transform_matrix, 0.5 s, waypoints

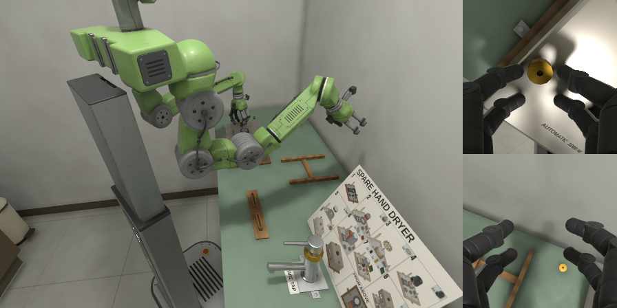R 626 -368 318, 68 -14 -71, -21 -98 0, 54, tips 18 -35 147, 18 35 146, -18 35 146, -18 -35 147. L 578 230 129, 0 0 -100, 15 -99 0, 34, tips 19 25 147, 18 -25 146, -18 -25 147, -18 25 147. Base. Camera -230 -743 807, 49 65 -58, 76 -64 -8
right matrix: 0.699 -0.208 0.684 0.626 -0.149 -0.978 -0.145 -0.368 0.699 0.000 -0.715 0.318; gripper: 0.054; thumb: 0.018 -0.035 0.147; index: 0.018 0.035 0.146; middle: -0.018 0.035 0.146; ring: -0.018 -0.035 0.147
left matrix: 0.989 0.149 0.000 0.578 0.149 -0.989 -0.003 0.230 0.000 0.003 -1.000 0.129; gripper: 0.034; thumb: 0.019 0.025 0.147; index: 0.018 -0.025 0.146; middle: -0.018 -0.025 0.147; ring: -0.018 0.025 0.147
base: 0.000 0.000 0.000

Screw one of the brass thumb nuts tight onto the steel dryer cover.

right matrix: 0.699 -0.207 0.684 0.626 -0.148 -0.978 -0.145 -0.368 0.699 0.000 -0.715 0.318; index: 0.018 0.036 0.146; middle: -0.018 0.036 0.146
left matrix: 0.990 0.143 0.000 0.579 0.143 -0.990 -0.004 0.230 -0.001 0.004 -1.000 0.129; gripper: 0.023; thumb: 0.019 0.019 0.147; index: 0.018 -0.019 0.146; middle: -0.018 -0.020 0.147; ring: -0.018 0.020 0.147
